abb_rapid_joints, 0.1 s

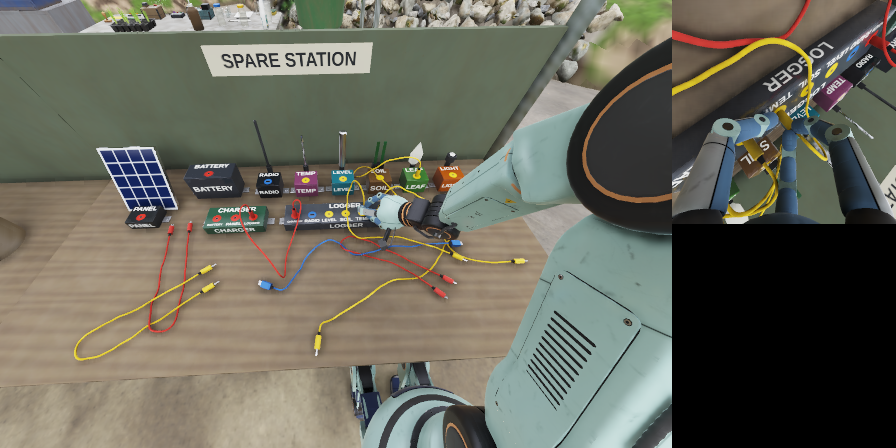R joints 5 12 132 115 37 -154, 476 91 59, 61 49 -63, 45 44 78, 16, tips 0 -16 146, 8 14 145, -8 13 145. Torso joints 142. Base. Head -3 54. Camera 55 206 582, 58 -3 -81, -5 -100 0
MoveAbsJ [5.1,12.3,131.8,114.9,37.5,-154.3], vmax, fine, tool0;
g_MoveTo 16.0;
Set_thumb [0.0,-16.4,145.9];
Set_index [8.2,14.1,145.0];
Set_middle [-8.4,12.6,145.2];
Set_torso [141.6];
Set_base [0.0,0.0,0.0];
Set_head [-2.9,54.4];

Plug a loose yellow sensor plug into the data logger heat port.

MoveAbsJ [4.6,13.1,131.2,114.6,36.2,-153.7], vmax, fine, tool0;
g_MoveTo 0.5;
Set_thumb [0.0,-18.0,146.6];
Set_index [-2.6,1.1,138.5];
Set_middle [2.0,1.4,138.7];
Set_head [-3.0,54.3];
